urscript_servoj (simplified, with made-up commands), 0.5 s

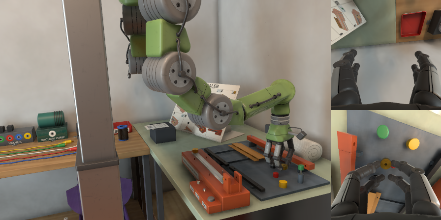R joints -17 -4 40 62 140 119 -44, 493 -70 53, 2 1 -100, -94 -35 -2, 20, tips 18 -18 146, 18 18 146, -18 12 144, -18 -10 144. L joints 80 23 60 39 129 136 42, 185 770 328, 5 25 -97, -99 12 -1, 126, tips 18 74 147, 18 -74 147, -18 -74 147, -18 74 147. Torso joints 814. Base. Camera -116 -852 472, 25 94 -22, 96 -27 -6
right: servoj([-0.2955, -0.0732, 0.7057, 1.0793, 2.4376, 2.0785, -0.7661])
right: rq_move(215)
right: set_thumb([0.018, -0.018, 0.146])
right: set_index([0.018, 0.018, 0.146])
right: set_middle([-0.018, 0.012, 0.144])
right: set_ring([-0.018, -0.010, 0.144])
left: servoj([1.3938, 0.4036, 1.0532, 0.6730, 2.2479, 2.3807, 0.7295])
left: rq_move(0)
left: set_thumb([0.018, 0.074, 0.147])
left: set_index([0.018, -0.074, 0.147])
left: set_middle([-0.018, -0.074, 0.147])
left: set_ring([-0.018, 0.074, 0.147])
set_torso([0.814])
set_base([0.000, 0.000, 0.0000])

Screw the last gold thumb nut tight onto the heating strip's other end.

right: servoj([-0.3682, -0.5573, 0.8386, 1.5824, 2.4171, 2.1168, -0.5529])
right: rq_move(245)
right: set_thumb([0.018, -0.013, 0.145])
right: set_index([0.018, 0.011, 0.144])
left: servoj([1.3915, 0.4053, 1.0510, 0.6725, 2.2475, 2.3793, 0.7321])
set_base([0.000, 0.000, 0.0003])
